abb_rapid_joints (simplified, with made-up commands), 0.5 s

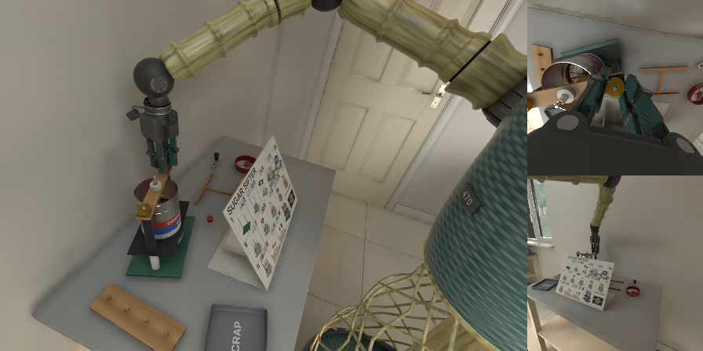R joints 109 23 49 83 -66 -61 -120, 858 -117 266, 0 0 -100, -23 -97 0, 27. Torso joints 798. Base. Camera 488 408 720, 12 -78 -61, -96 -26 14
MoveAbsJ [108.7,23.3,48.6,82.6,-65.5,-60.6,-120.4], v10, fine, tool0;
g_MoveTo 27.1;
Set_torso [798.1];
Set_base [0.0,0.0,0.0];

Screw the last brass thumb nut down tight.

MoveAbsJ [112.1,20.2,41.8,82.7,-59.0,-56.1,-81.6], v60, fine, tool0;
g_MoveTo 19.3;
